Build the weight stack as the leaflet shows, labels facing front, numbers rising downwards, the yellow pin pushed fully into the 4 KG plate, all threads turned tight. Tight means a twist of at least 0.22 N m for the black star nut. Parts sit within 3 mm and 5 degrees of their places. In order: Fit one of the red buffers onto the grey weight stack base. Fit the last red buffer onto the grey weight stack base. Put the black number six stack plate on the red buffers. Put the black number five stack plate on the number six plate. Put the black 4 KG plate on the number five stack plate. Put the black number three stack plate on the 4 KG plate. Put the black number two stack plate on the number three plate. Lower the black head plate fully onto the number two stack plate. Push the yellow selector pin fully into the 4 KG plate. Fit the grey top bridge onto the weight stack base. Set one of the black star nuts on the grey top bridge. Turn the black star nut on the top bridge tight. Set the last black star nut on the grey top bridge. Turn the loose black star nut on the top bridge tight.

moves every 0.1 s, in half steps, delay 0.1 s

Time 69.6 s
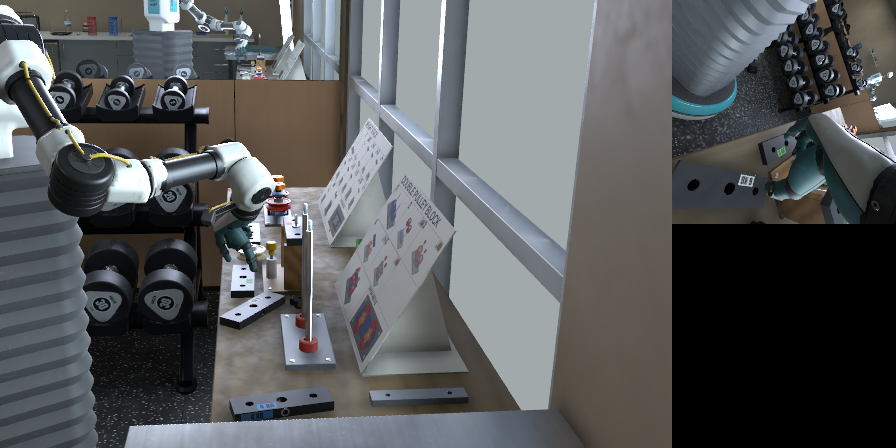C517 R454639638523596515433505574048t515504624i515590625m506544574r490540566l479539560e395581573

R508482506476536504500
R510482506478538502500
R512482504480538500500
R512482502482540500500
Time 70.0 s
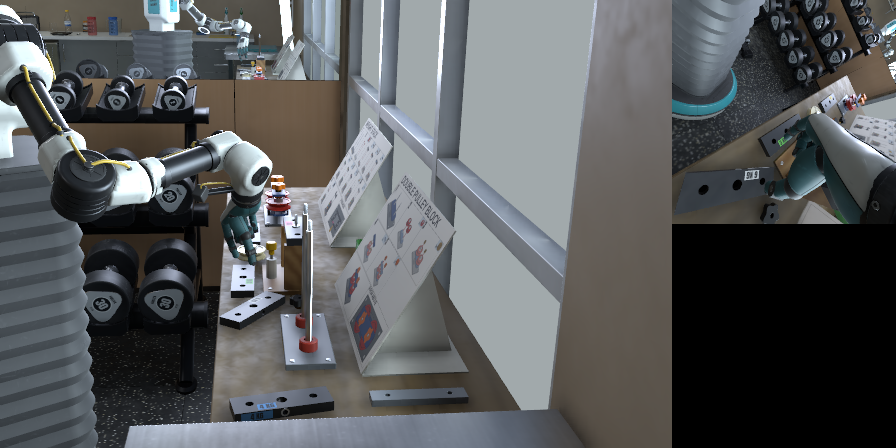C517 R456637638522597494453516587048t515504624i515590625m506544574r490540566l479539560e395584576

R512482502484540498500
R512484500486542498500
R512486500488542498500
R512486498490542498500
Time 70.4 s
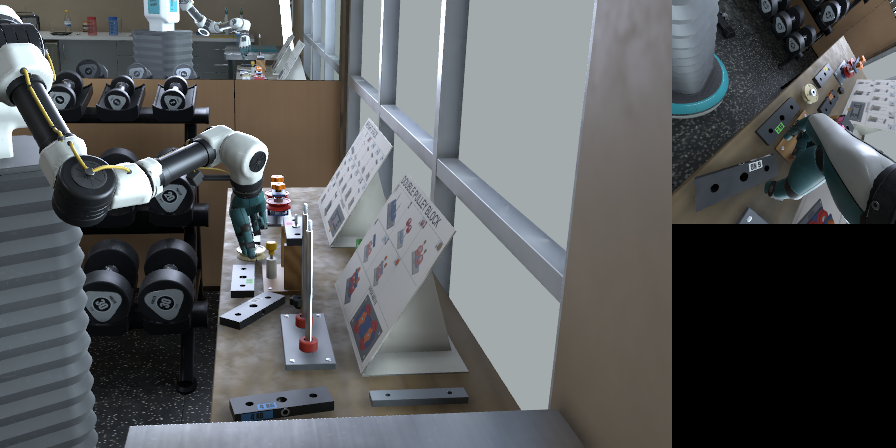C517 R458634638519596478478525594048t515504624i515590625m506544574r490540566l479539560e394587579

R512486498490540496500
R512486498490542496500
R512486498492542496500
R512488498494542496500
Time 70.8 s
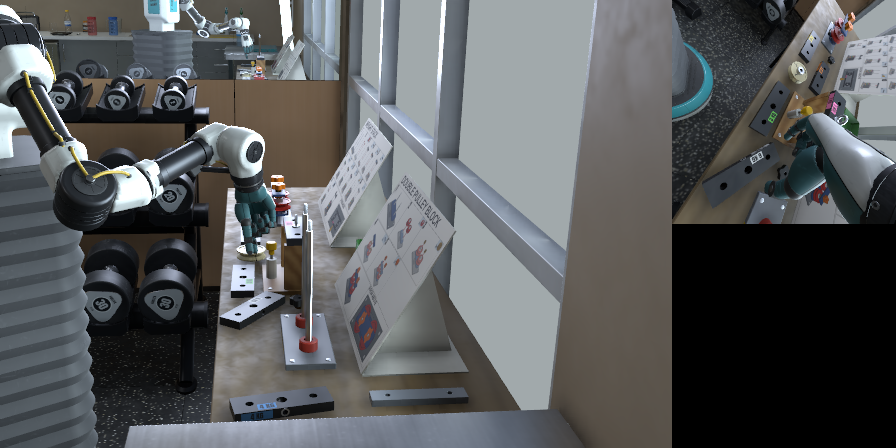C517 R461632636513594468505532595048t515504624i515590625m506544574r490540566l479539560e394590582

R510488496494542494500
R510490496496542494500
R510490496496544494500
R510492496498544494500
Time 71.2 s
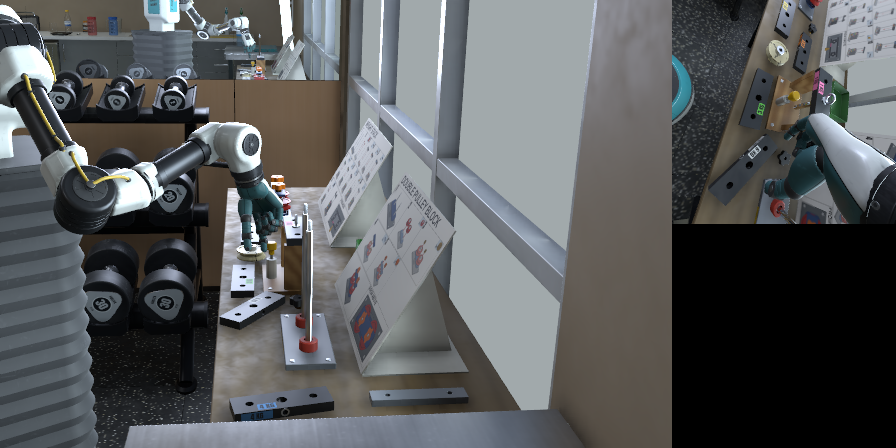C517 R463630635506593463532533589048t515504624i515590625m506544574r490540566l479539560e393593585

R508494496498542494500
R508494494500542494500
R506496494500542494500
R506496494500544492500
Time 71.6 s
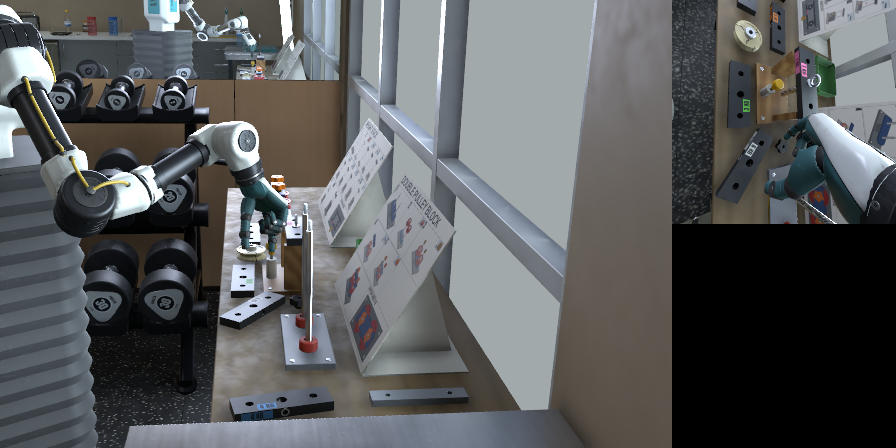C517 R465629634498592462557532575048t515504624i515590625m506544574r490540566l479539560e391596588

R506498494500542492500
R506498494500542492500
R506498494502542492500
R504500494502542492500
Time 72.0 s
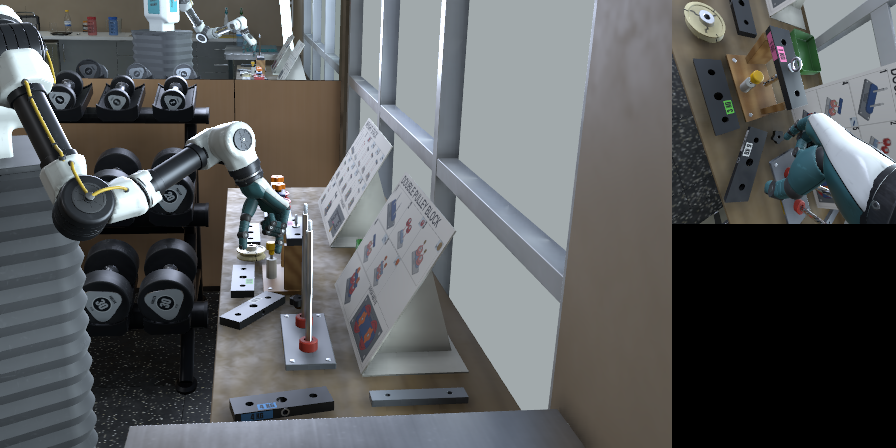C517 R466629633492593464578528556048t515504624i515590625m506544574r490540566l479539560e390598591

R504502492502542492500
R502504492502542492500
R502504494502542492500
R500506494502542490500
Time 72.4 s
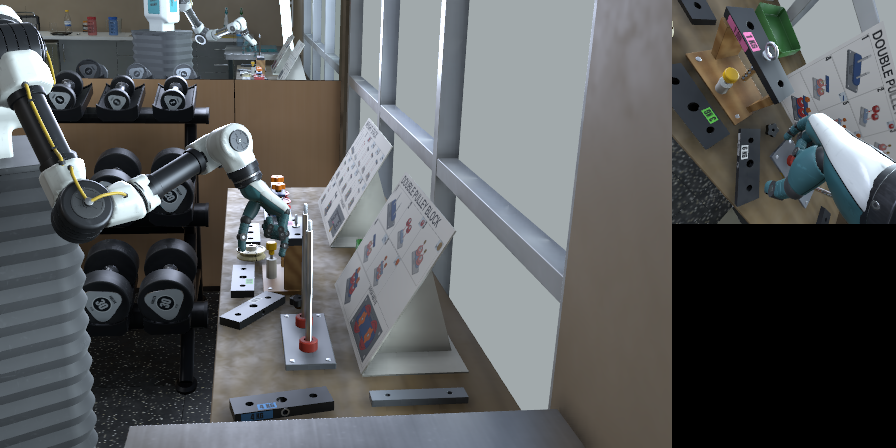C517 R467630631487594469592523532048t515504624i515590625m506544574r490540566l479539560e388601594

R500508494502542490500
R498510492502542490500
R498510492502542490500
R496512492502542490500
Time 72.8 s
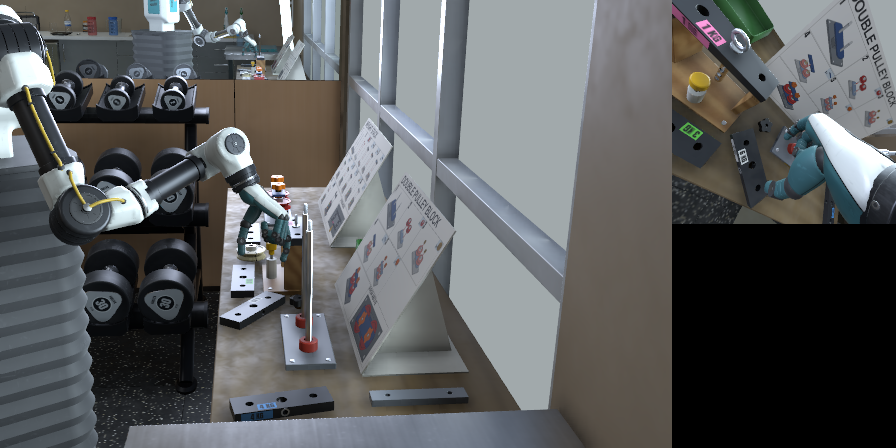C517 R467632630485596475598517505048t515504624i515590625m506544574r490540566l479539560e385604598

R494514492502540488500
R492516492502542488500
R490520492500542488500
R490522494500542488500
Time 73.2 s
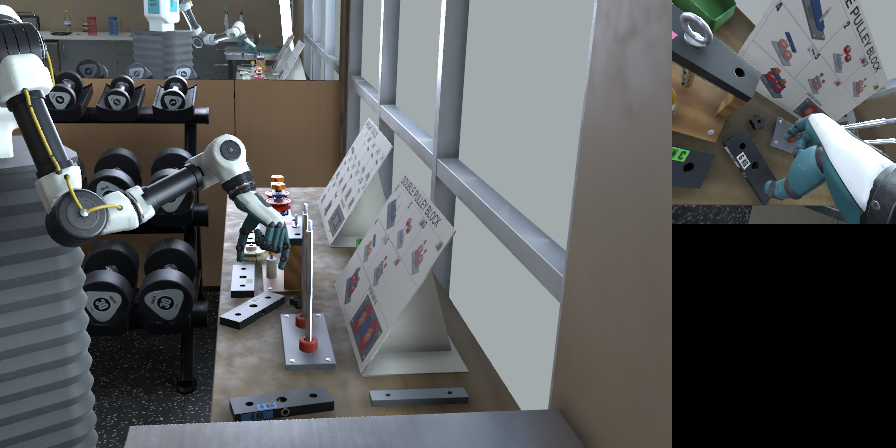C517 R466636628486597481597509478048t515504624i515590625m506544574r490540566l479539560e382607602

R488524496500540488500
R486526496500538488500
R484526496500532490500
R486522498500526492500
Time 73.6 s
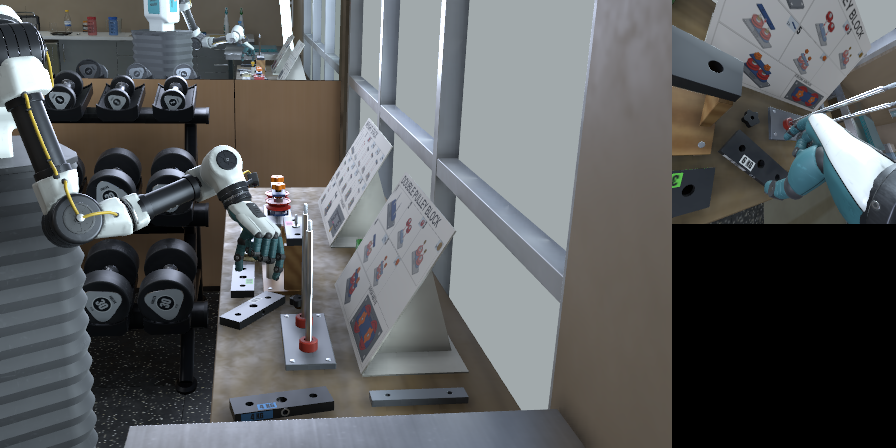C517 R464641627489598484588502453048t515504624i515590625m506544574r490540566l479539560e379610607

R490512500500516496500
hold
hold
R500498502
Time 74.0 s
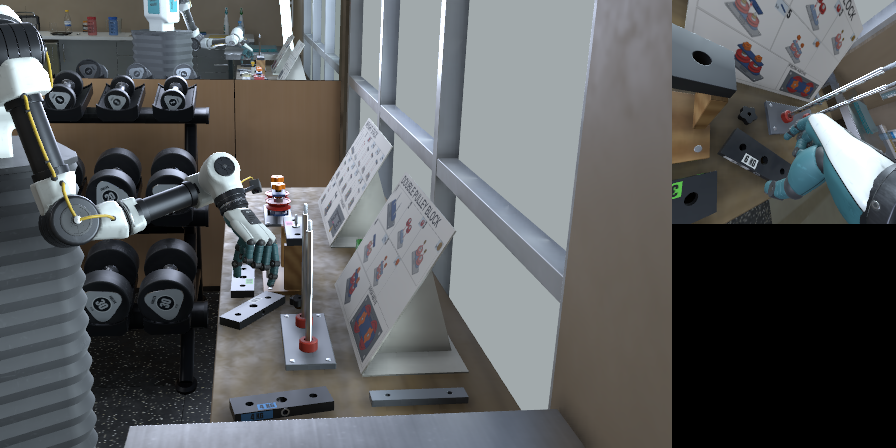C517 R463644627490598486584500445048t515504624i515590625m506544574r490540566l479539560e376611610

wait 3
R500520498500494498500
R502544494500488498500
R498562490
R498560490500494500500
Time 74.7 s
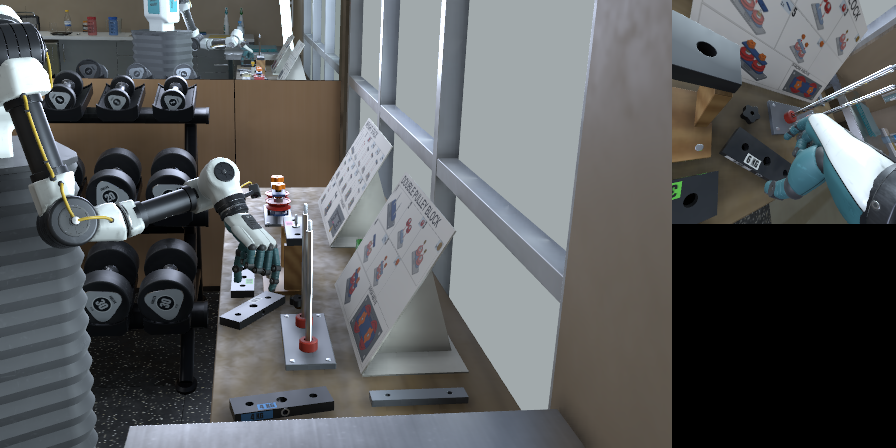C517 R463648626491599485585500448048t515504624i515590625m506544574r490540566l479539560e375611609

R496552494
R496540496
R496522500
hold
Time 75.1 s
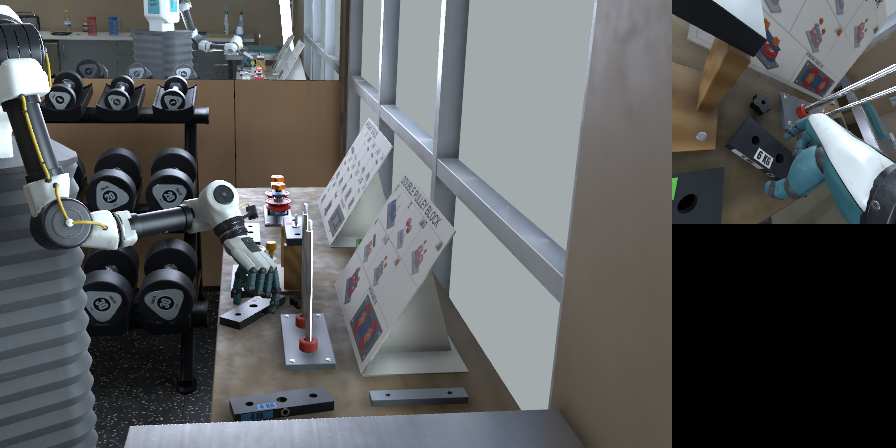C517 R463659625491598485587500450048t515504624i515590625m506544574r490540566l479539560e372612609

hold
Rt500504500i500495500
hold
Rt500504500i500495500
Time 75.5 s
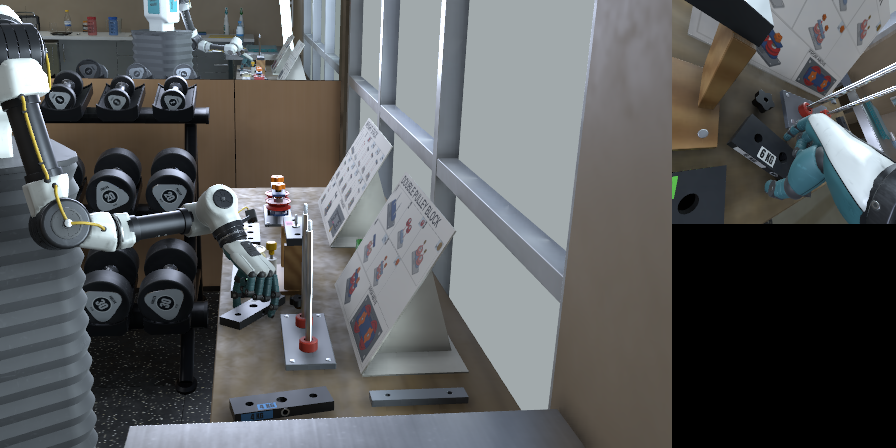C517 R463660624492599485587500450045t515506624i515587625m506544574r490540566l479539560e372612609

Rt500504500i500495500
Rt500504500i500495500
Ri500495500
Rt500504500i500495500
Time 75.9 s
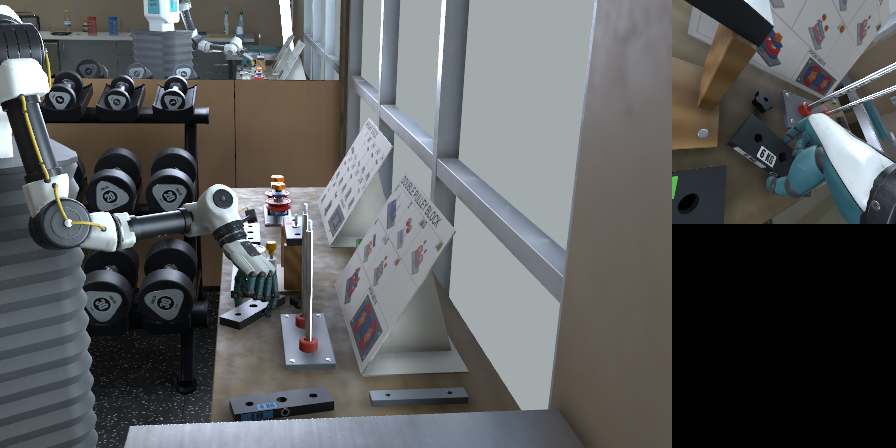C517 R463660624492599485587500450037t515510624i515581625m506544574r490540566l479539560e372612609

R500498500i500495500
Rt500504500i500495500
Rt500504500i500495500
R498498502t500499500i500495500
Ri500495500
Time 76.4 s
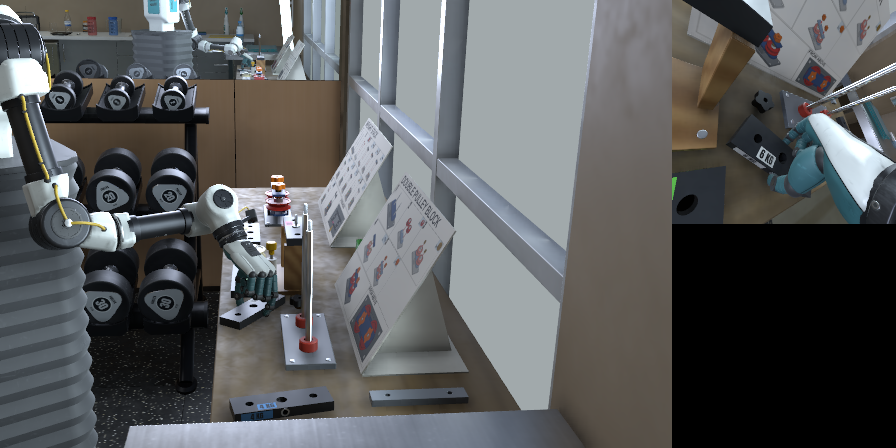C517 R463660624492599485587500450031t515513625i515575626m506544574r490540566l479539560e372612609

Rt501511499i502489498m500500499r500500499l500500499
Rt502524496i503478494m500500497r500500497l500500497
Rt502533492i504470490l501500497
Rm500500497r500500497
Rt502533491i504469489m500500497r500500497l501501497
Rm500500497
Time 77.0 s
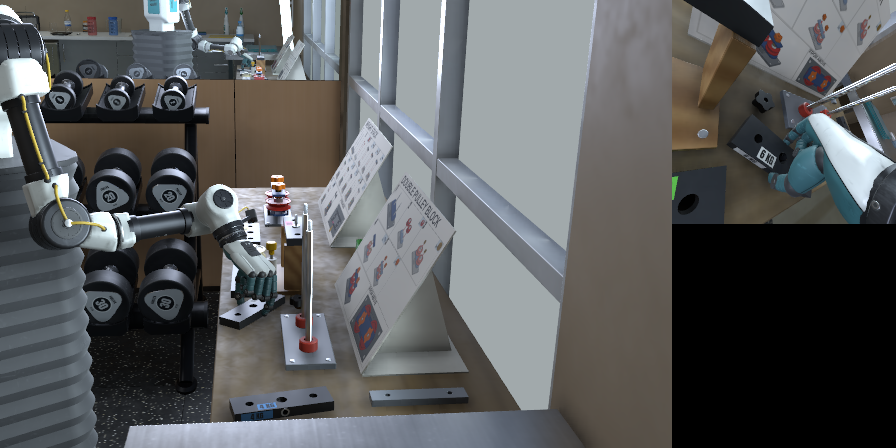C517 R463660625492599485587500450027t515516624i515572625m506544571r490540563l479539557e372612609

Rt503532492m500500497r500500497l500500498
Rm500500497r500500497l500500498
hold
R498494500m500500497r500501498l500501498
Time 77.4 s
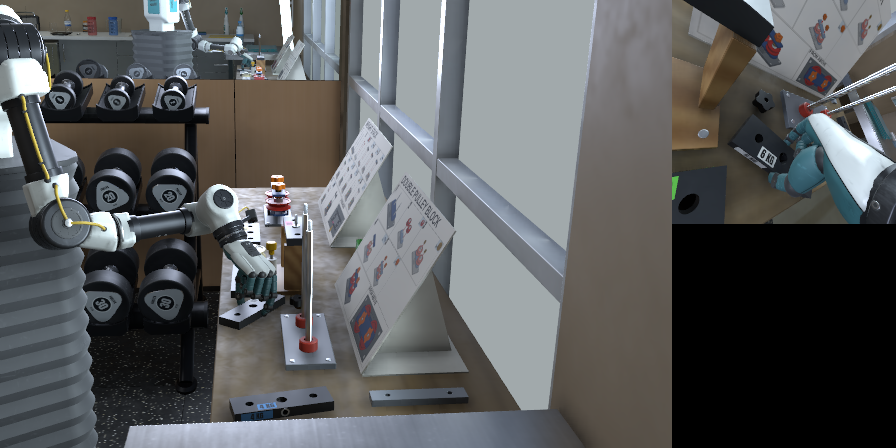C517 R463660625491599485587500450026t515516624i514572625m507544567r490540559l479540553e372612609

R498482500
R498464500
R502438502m500501498r500501499l500501499
R502414504498496498500
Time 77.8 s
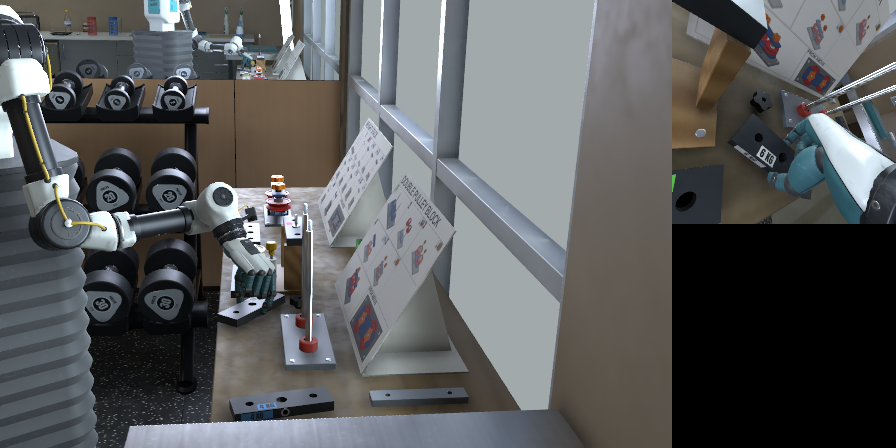C517 R462657624491598485587500450026t516516624i514572625m507544564r490541558l479541552e372612608

R506388504498488500500
R510374502500478502500t500532492r499501499
R520374504500468504500
R524390510500460504500
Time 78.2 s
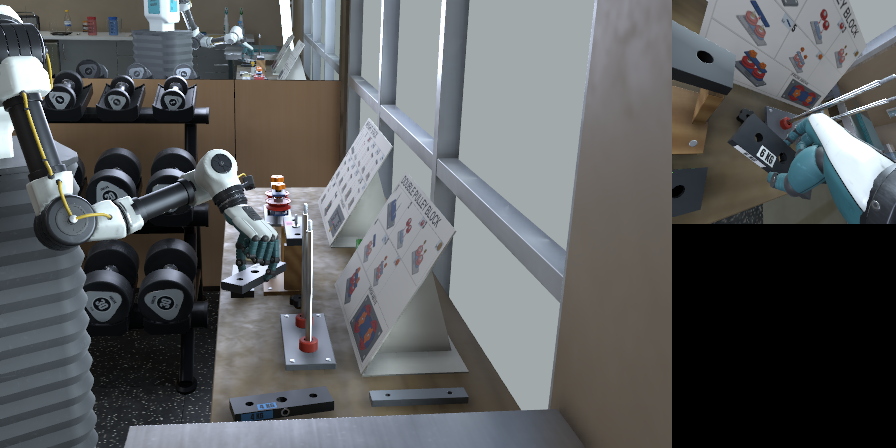C517 R464638624492598484591500459027t516516624i514572625m507545563r490542557l478541551e376610603

R530404517502458504500
R532410523502456502500
R533414527504456502500
R533416531504456500500
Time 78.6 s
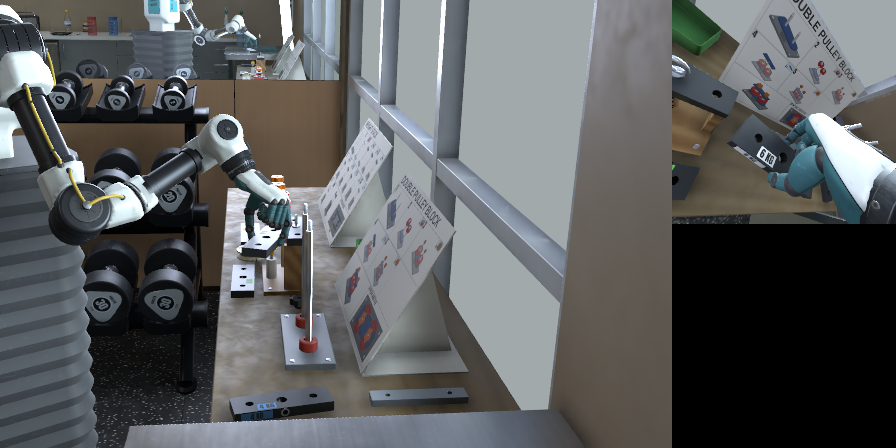C517 R470622627495598483599503486027t516516624i514572625m507545563r490542556l478541551e386603595

R535412531504458498500
R533406533504456498500
R529402529504456496500
R524404524502458496500
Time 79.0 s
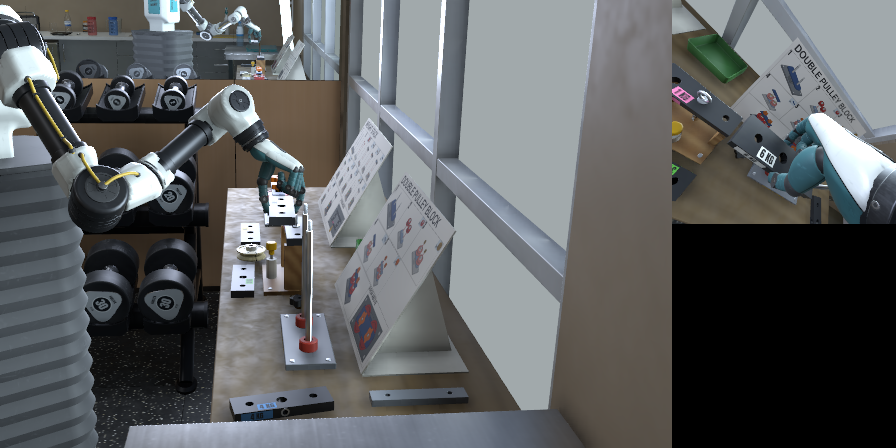C517 R477606633500599484599503515027t515516624i514572625m507545563r490542556l478541551e396594591

R516416516500466494500
R510432510498474496500
R502458504498486496500
R500476504498494498500
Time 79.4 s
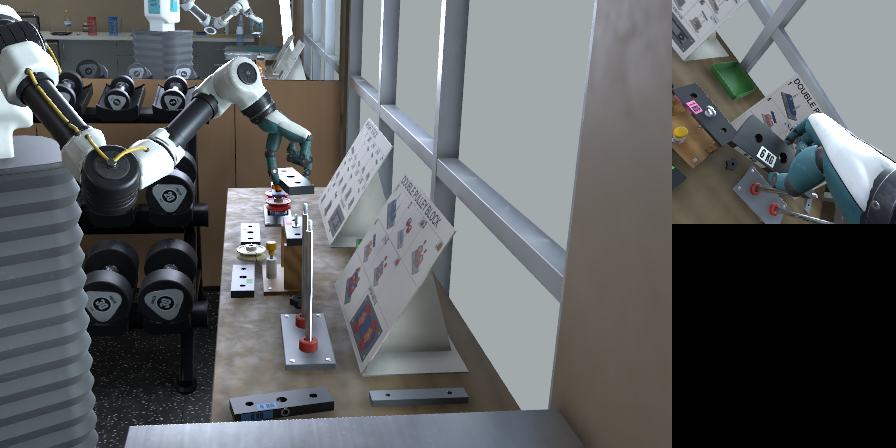C517 R481593635506599484593500536027t515516624i514572625m507545563r490542556l478541551e404584585

hold
Rt500532491r500501499
hold
B499498495
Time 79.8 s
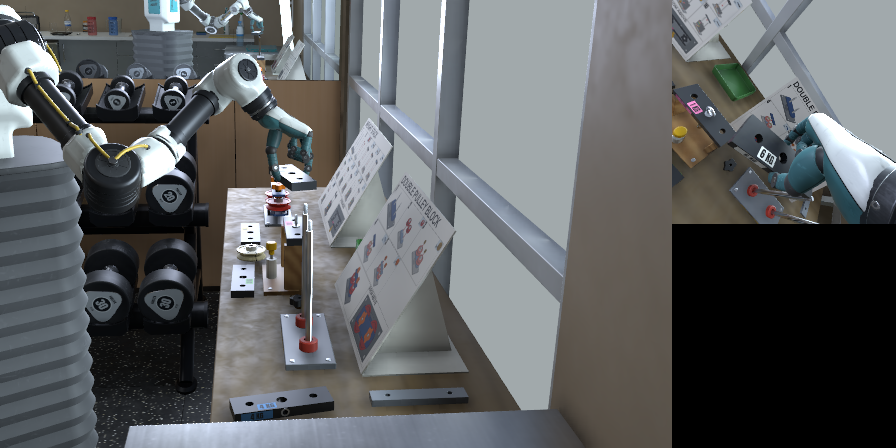C517 R481592636507598484593500537027t515516624i514572625m507545563r490542556l478541551e405583585

B497494482
B494487463
B491482447
B490478439
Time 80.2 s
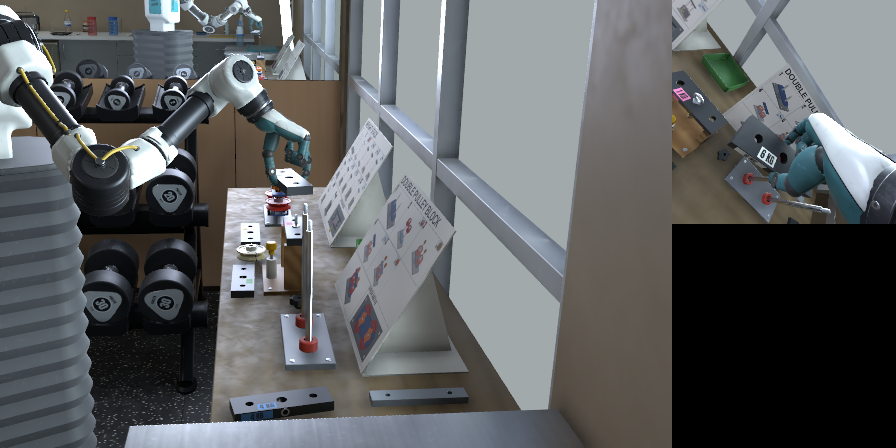C517 R480592622506598483595500530027t514517624i514572625m507545563r490543556l478541551e401583578

B490478438
B491481445
B493487460
B496493479
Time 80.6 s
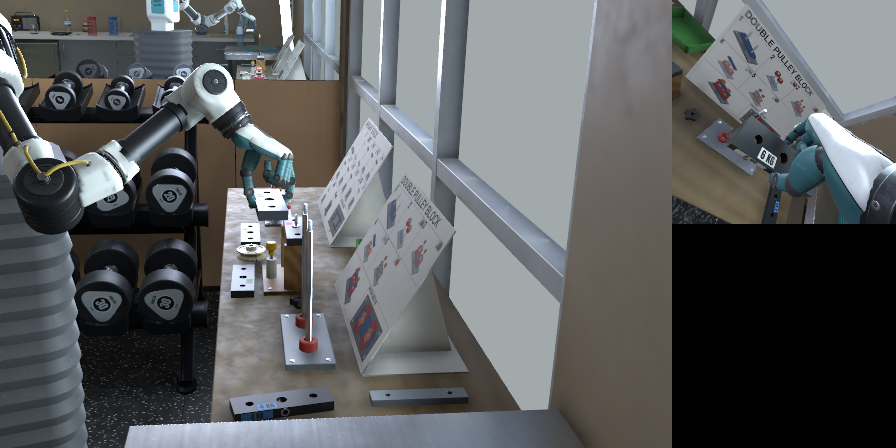C517 R473593585503599483599500514027t513517624i514572625m507545563r490543556l478541551e388582556

hold
hold
hold
hold
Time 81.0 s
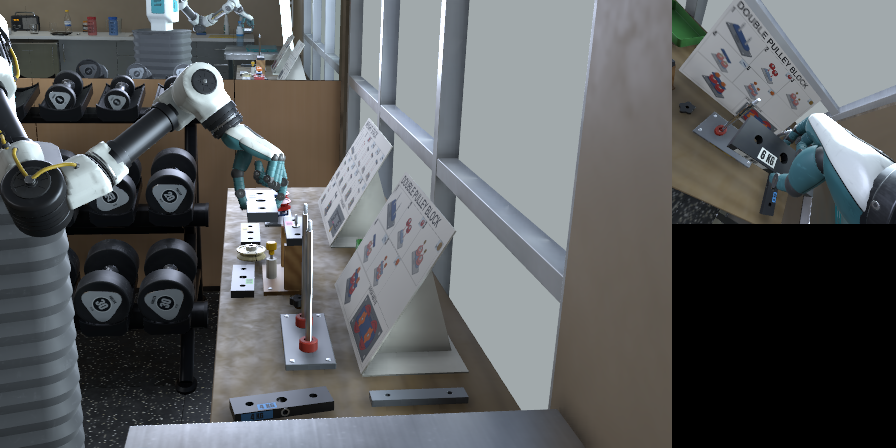C517 R471592583503598483599500512027t513516624i514572625m507545563r490543556l478541551e384583553

hold
hold
hold
hold
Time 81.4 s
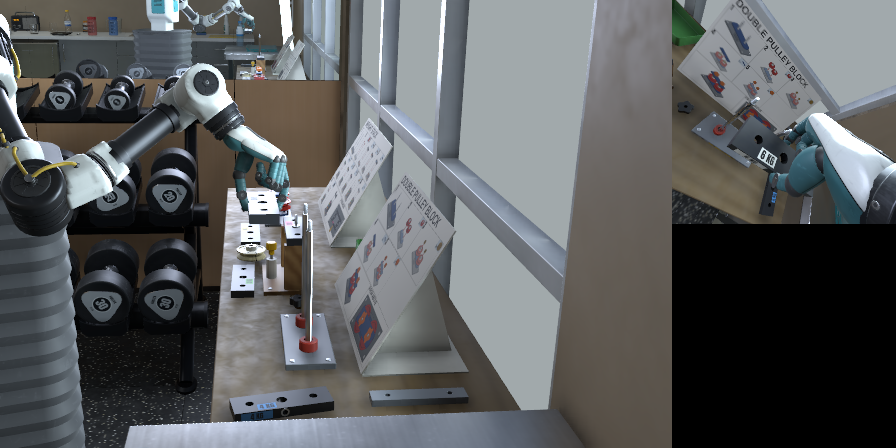C517 R471592581502598483599500512027t513516624i514572625m507545563r490543556l478541551e384583552

hold
hold
hold
hold
hold
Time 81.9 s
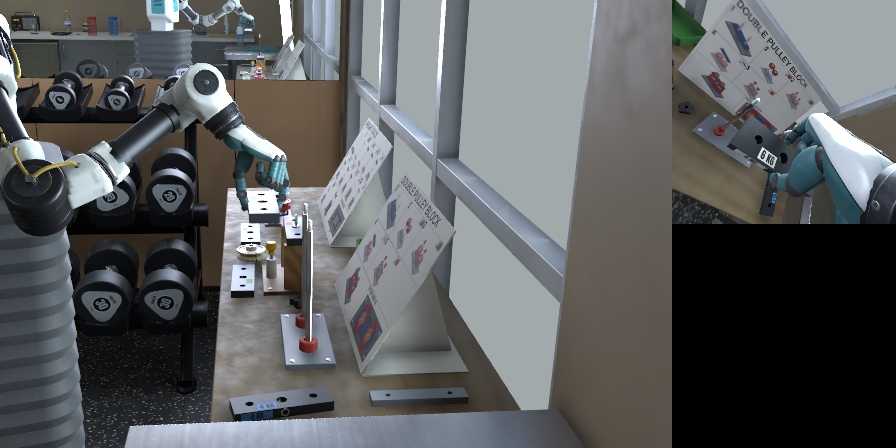C517 R471592582502598483599500512027t513516624i514572625m507545563r490543556l478541551e384583553

hold
hold
Rt503532491i505470490
hold
R496490504
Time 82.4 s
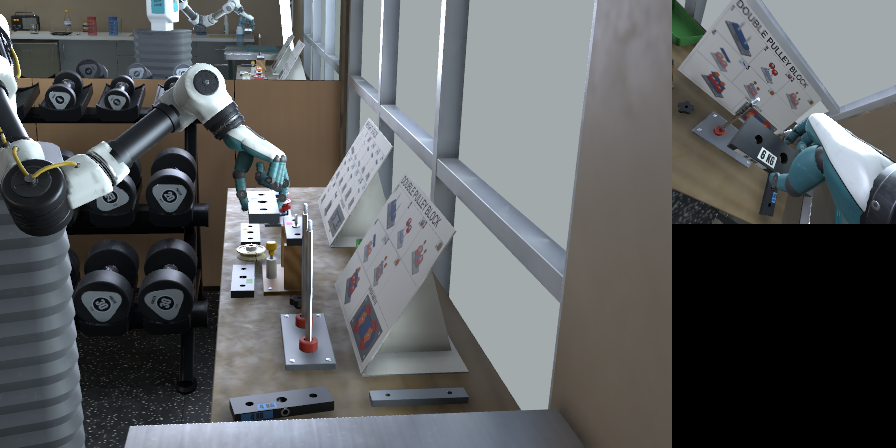C517 R471592582502598483599500512027t514517624i514572625m507545563r490543556l478541551e384583553

hold
hold
hold
R518488512
R540488523502502500500
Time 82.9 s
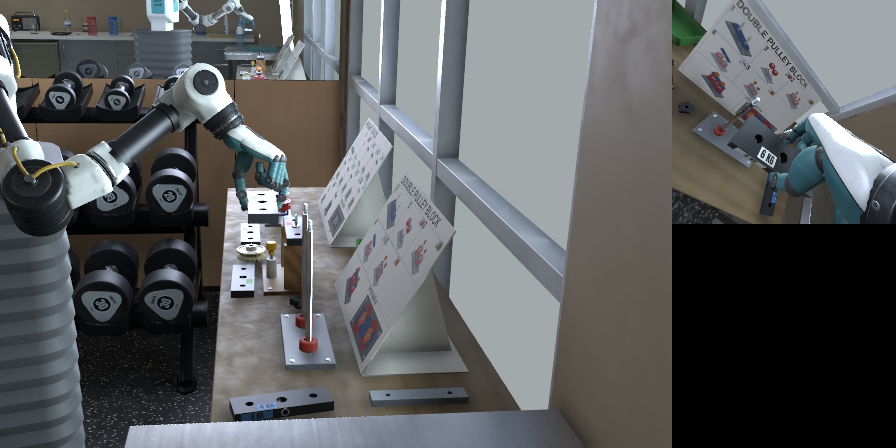C517 R471592582502598483599500512027t514517624i514572625m507545563r490543556l478541551e384583553

R561486537504502500500
R569488541
R565486539502500500500
R555488533502500500500
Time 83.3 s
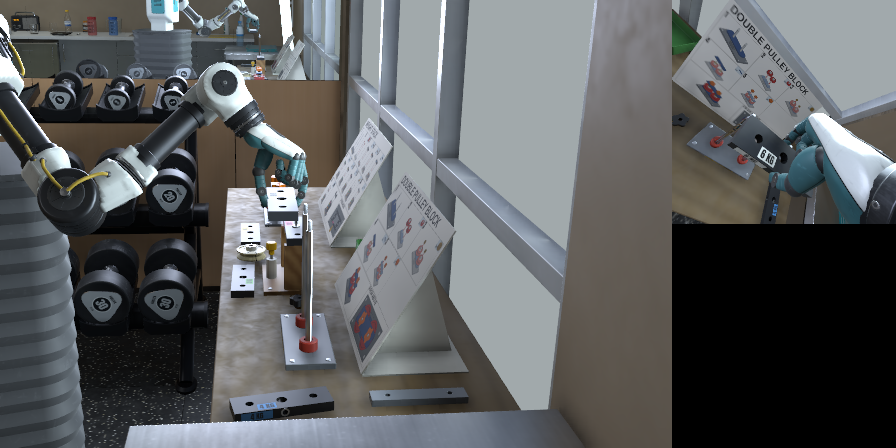C517 R481592587502599485599500511027t514517624i514572625m507545563r490543556l478541551e394590572

R538496523
R524508516
R510516508
R502516506
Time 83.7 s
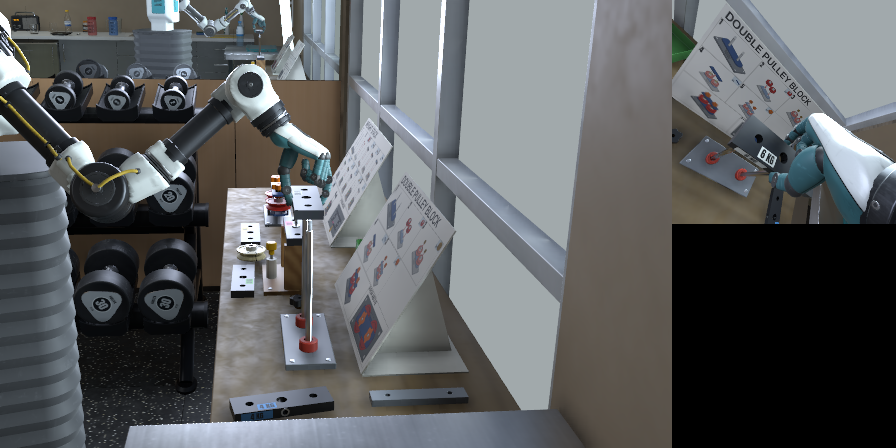C517 R490593592501599486599501511027t514517624i514572625m507545563r490543556l478541551e401589584

R496516502
R496516504
R496508502
hold
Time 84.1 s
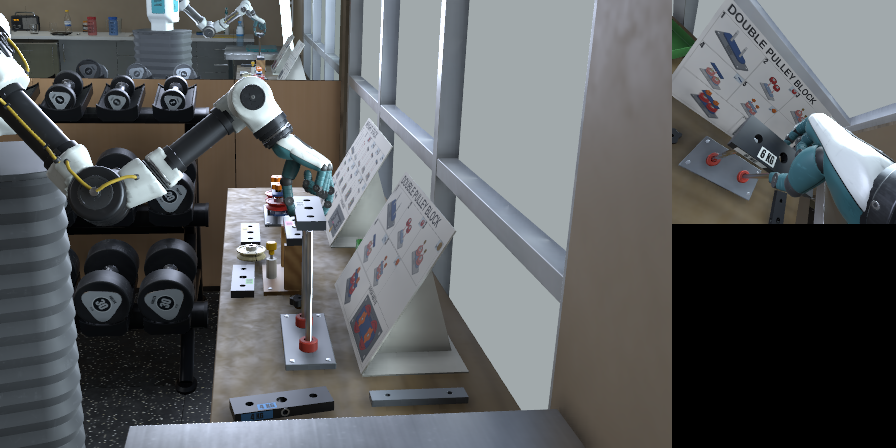C517 R491598592501599485599500511027t514517624i514572625m507545563r490543556l478541551e399591585

hold
hold
hold
hold
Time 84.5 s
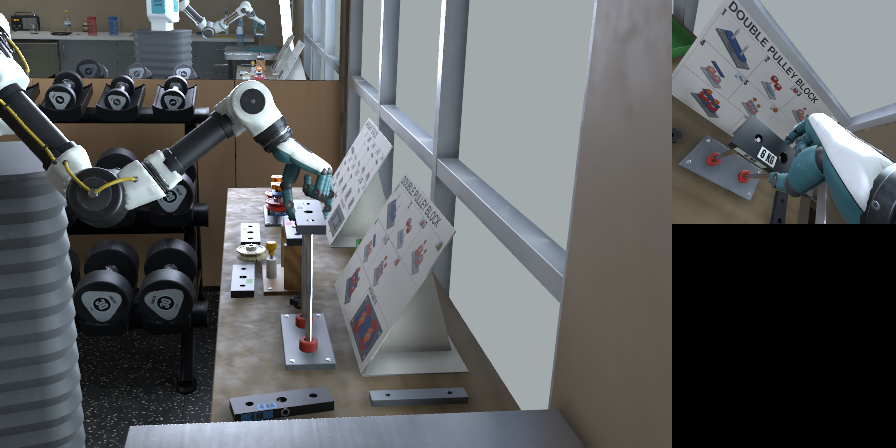C517 R491599592502599486599500511027t514517624i514572625m507545563r490543556l478541551e398592585

hold
hold
R496492500502500500500
R494498500502498500500
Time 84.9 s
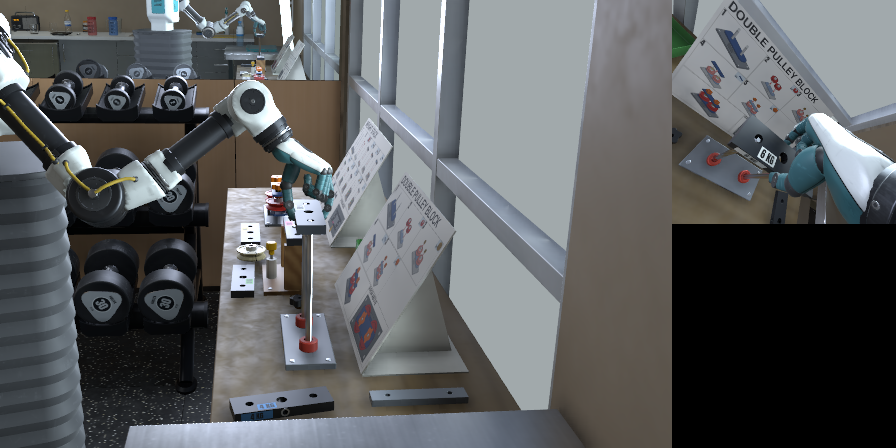C517 R491599592502599486599500511027t514517624i514572625m507545563r490543556l478541551e398592585

R494502498
R496504500
hold
hold
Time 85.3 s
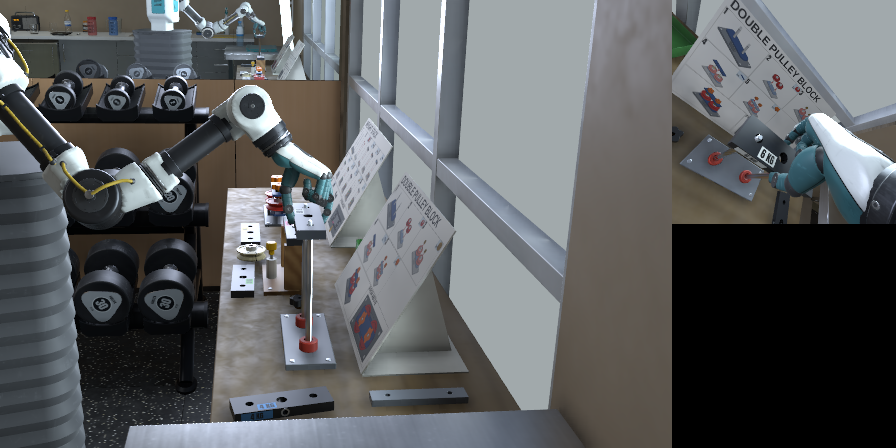C517 R491602592502599487599500512027t514517624i514572625m507545563r490543556l478541551e397592583

R496490502
hold
hold
R496516502496500498500
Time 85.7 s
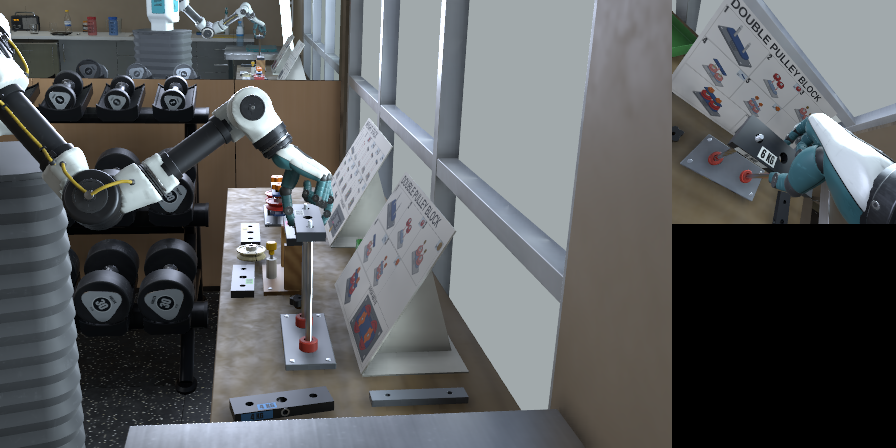C517 R491602592501599487599500512027t514517624i514572625m507545563r490543556l478541551e397592583

R496544504494500498500
R496574504494500500500
R498580502496500500500
R498584502
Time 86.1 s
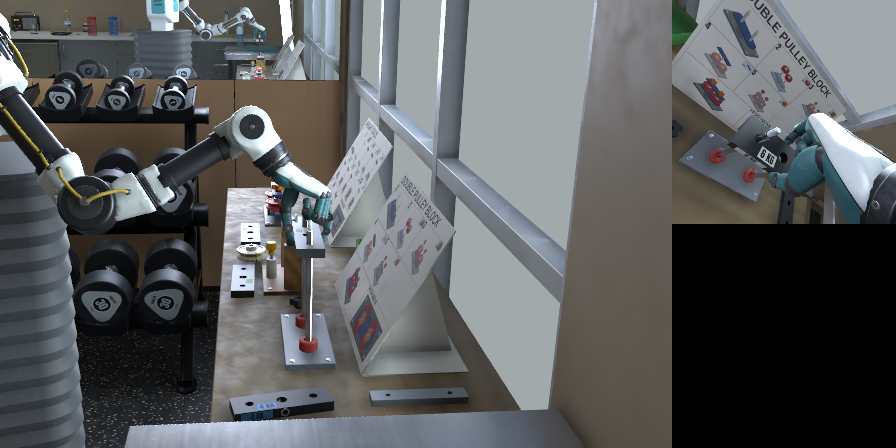C517 R491613592502599484599500512027t515517624i514572625m507545563r490543556l478541551e394595585

R496584502
R496584502
R496584500
R498580500
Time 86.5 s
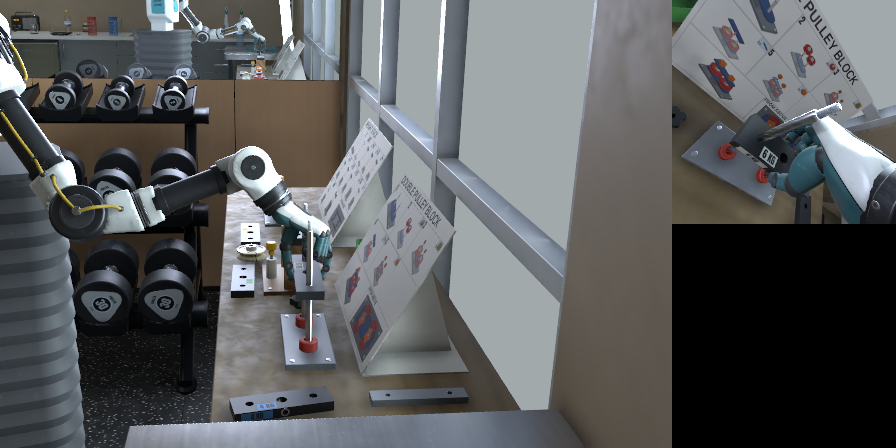C517 R491631592502599483599500512027t515517624i514572625m507545563r490543556l478541551e389600587

R498574502
R496560502
R496550500
R498536502
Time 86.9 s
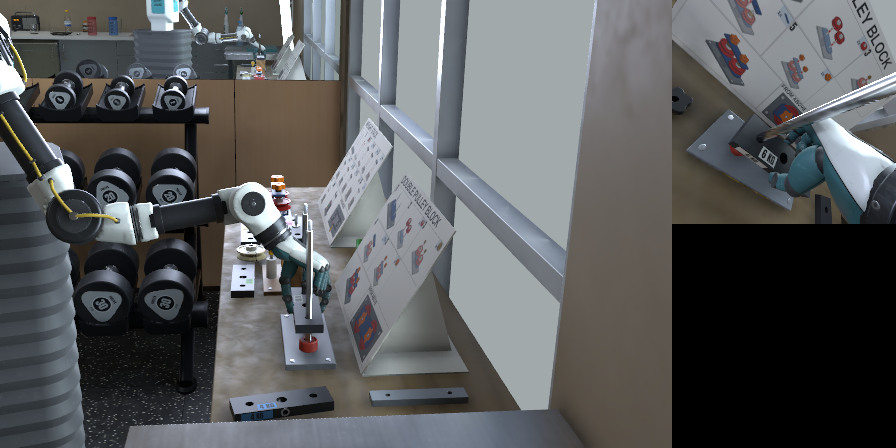C517 R491646592502599483599500512027t515517624i514572625m507545563r490543556l478541551e386602589

R498532502t501524495i504477494
R496518502t500508499i501492499
Rt500499500i500501500
Rt500497500i500503500
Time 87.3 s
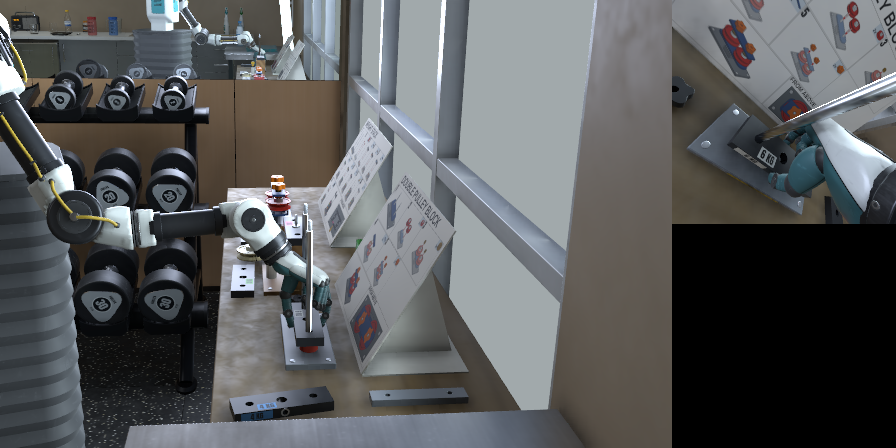C517 R491652592503599483599499512028t515515624i514573625m507545563r490543556l478541551e386603591

Rt500495500i500504500
Rt500491500i500511500m500499505r500500503l500500503
Rt500494500i500511500m500498507r500499504l500499503
Rt501498500i501507500m500498507r500498507l501498506
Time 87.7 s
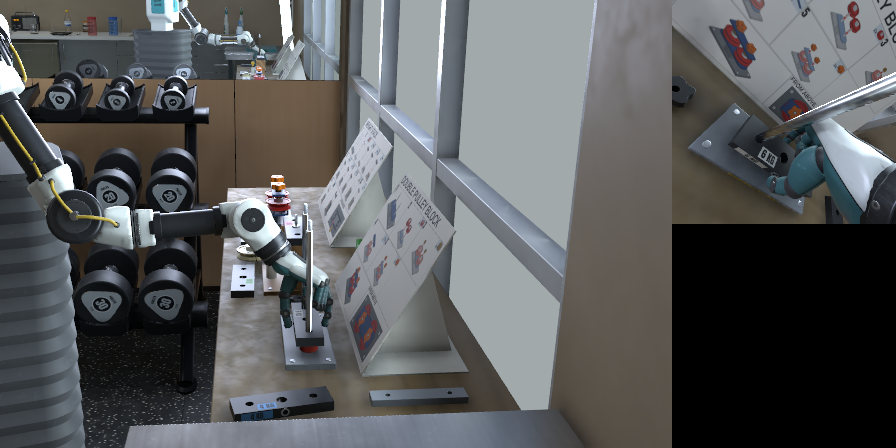C517 R491652592502599483599500512039t515508624i514582625m507544565r490542558l478541553e386603591

Ri501501500m500500506r500499504
Rt500501500m500501504r500501503l500500503
Rm500501503r500500502l500500502
Rr500500502
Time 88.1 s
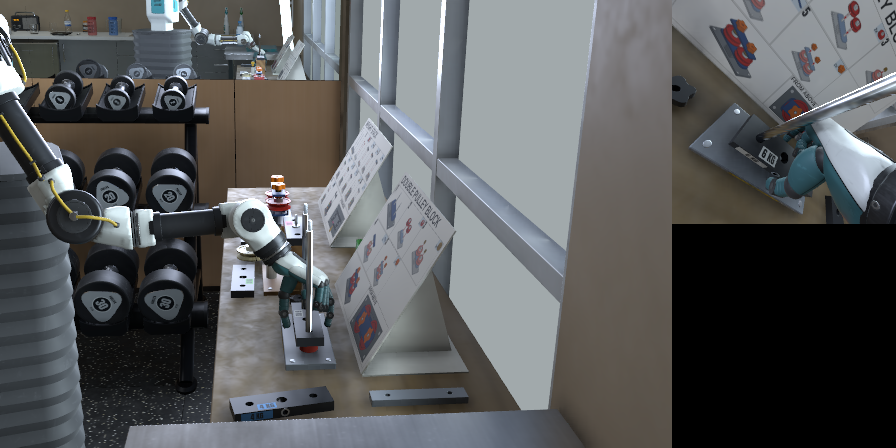C517 R491652592502599483599500512041t515508624i515585625m507543573r490542563l478540558e386603591

hold
Rr500499501l501500501
Rr500499501
hold
Rr500500501
hold
R500496500
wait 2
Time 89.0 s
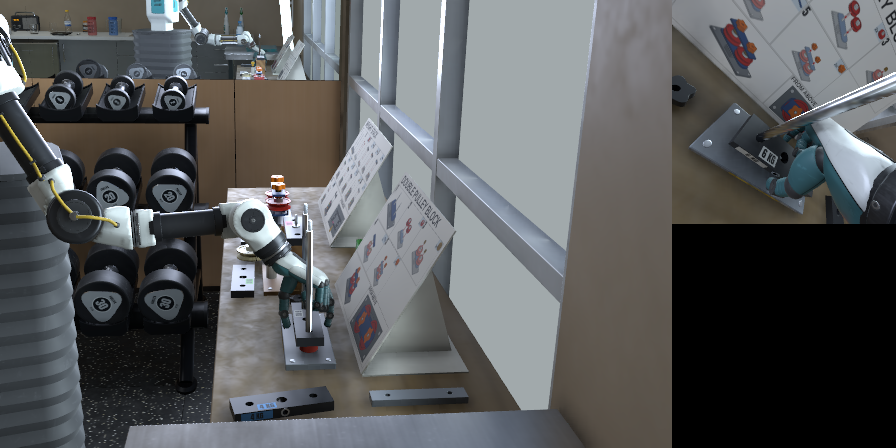C517 R491652592502599483599500512041t515508624i515585625m507543574r490540566l479539559e386603591

hold
R498478500
R496460500
R484446500
R466446499
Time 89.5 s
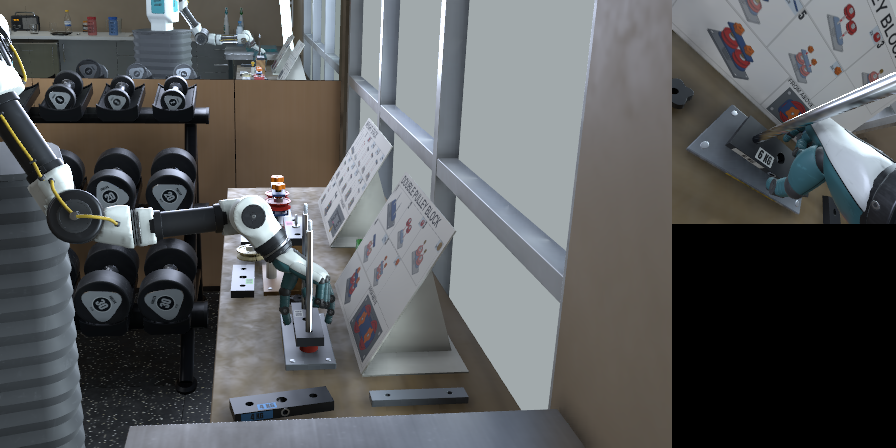C517 R491649592502599483599500512041t515508624i515585625m507543574r490540566l479539559e386603590

R440452495
R418458492t500496500i500504500
R408460492500504496500
R410456494500508490500
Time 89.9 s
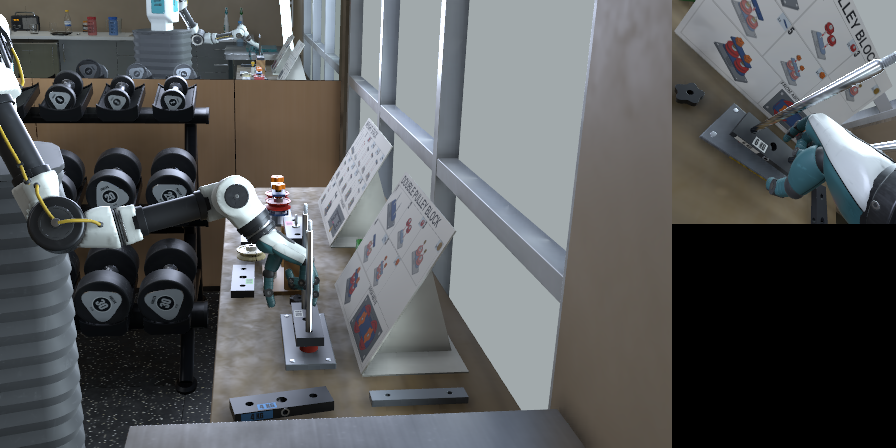C517 R482641591502598483599500512042t515508624i515586625m507543574r490540566l479539559e378605582

R432454499502512480500
R458454503505516472500
R480452508505516466500
R488452508507516466500
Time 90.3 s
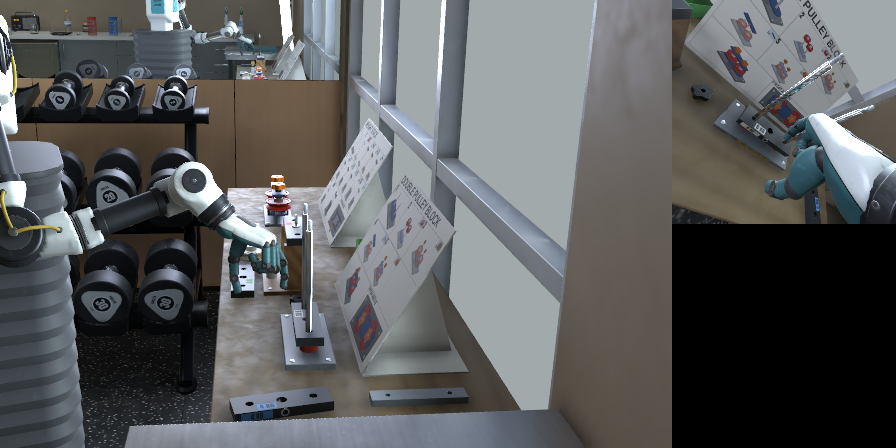C517 R469632590513598484599487505047t515504624i515589625m507543574r490540566l479539559e364607573

R494450508507514464500
R498448506507514464500
R500446506507514462500
R502444506505512462500
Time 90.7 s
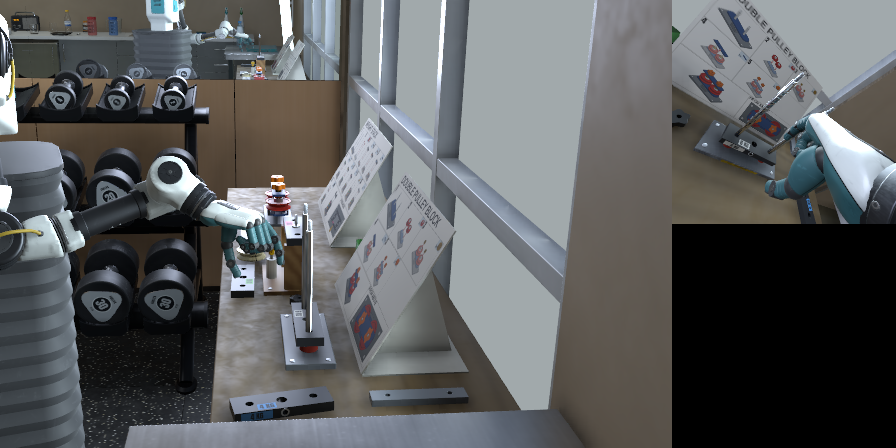C517 R468623591534593485593465494047t515504624i515589625m507543574r490540566l479539559e357608571

R506444504505510462500
R510444504503508464500
R510450504503506468500
R508460504501506474500
